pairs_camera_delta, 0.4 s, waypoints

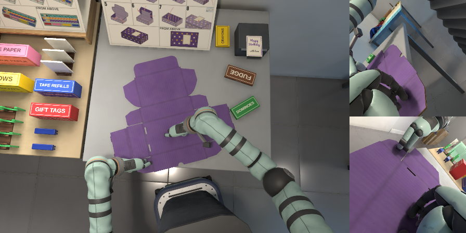R 8 71 972, 0 19 98, -99 11 -2, 12, tips 13 22 88, 15 57 88, 5 37 57. L -131 188 949, 10 16 98, -96 26 6, 17, tips 14 -18 91, 15 -58 90, 5 -37 63. Base. Camera 1745, 0 -19 -98

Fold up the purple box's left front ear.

R: position x=+1 y=+2 z=+9 rotation rx=-0.2 ry=+0.3 rz=-0.2 grip=+5 thumb thumb_x=+0 thumb_y=-3 thumb_z=+2 index index_x=-1 index_y=+3 index_z=+3 middle middle_x=+0 middle_y=+0 middle_z=+4 | L: position x=+6 y=-4 z=-4 rotation rx=+3.7 ry=+13.8 rz=-2.6 grip=+2 index index_x=-1 index_y=-3 index_z=+2 middle middle_x=+0 middle_y=+0 middle_z=+0 | base forward=+0 left=+0 turn_left=+0.0
